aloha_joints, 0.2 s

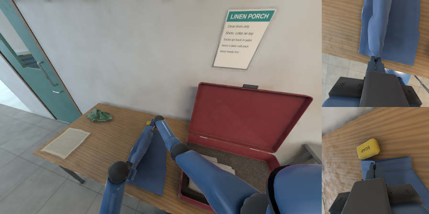R joints -9 46 39 2 -53 37, 789 -95 82, 53 12 -84, -38 -85 -36, 7. L joints -24 -6 136 -7 -111 -9, 401 104 162, 35 -2 -94, -46 -87 -15, 7. Torso joints 656. Base. Head -12 38. Camera 115 -18 836, 77 -16 -62, -21 -98 0
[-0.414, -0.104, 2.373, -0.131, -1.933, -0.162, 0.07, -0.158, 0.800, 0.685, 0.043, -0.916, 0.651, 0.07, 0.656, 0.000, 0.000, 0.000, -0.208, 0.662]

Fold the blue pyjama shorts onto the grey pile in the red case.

[-0.514, -0.110, 2.315, -0.190, -1.924, -0.084, 0.05, -0.139, 0.787, 0.682, 0.090, -0.893, 0.611, 0.08, 0.656, 0.000, 0.000, 0.000, -0.206, 0.662]
